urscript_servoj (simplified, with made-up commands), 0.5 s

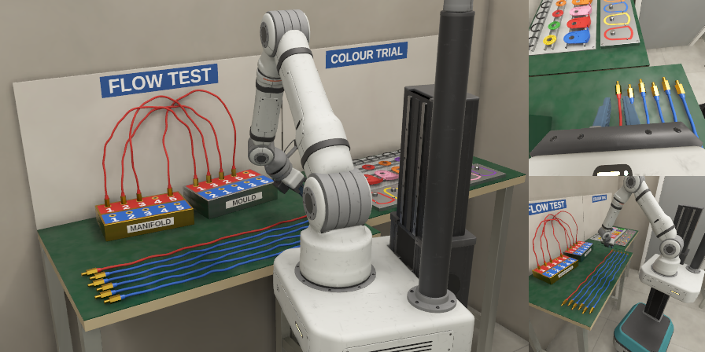R joints 85 39 117 -74 43 -36, -41 -503 866, -64 -18 -75, -27 96 0, 21. Torso joints 501. Base. Camera 451 1033 1532, -22 -91 -35, -97 24 -2
servoj([1.4810, 0.6827, 2.0452, -1.2859, 0.7461, -0.6268])
rq_move(205)
set_torso([0.501])
set_base([0.000, 0.000, 0.0000])

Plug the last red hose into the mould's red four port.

servoj([1.4948, 0.6880, 2.0482, -1.3053, 0.7401, -0.6163])
